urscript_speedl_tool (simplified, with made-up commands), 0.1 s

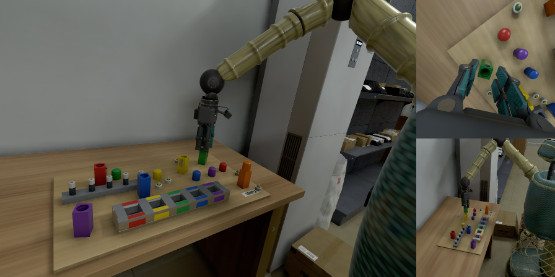R 19 265 752, 0 100 0, -26 0 -97, 40. Camera 355, 4 30 95, 99 -13 0

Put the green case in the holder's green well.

speedl(in_tool([-0.001, 0.001, 0.068, 0.00, 0.00, 0.00]), a=5)
rq_move(165)
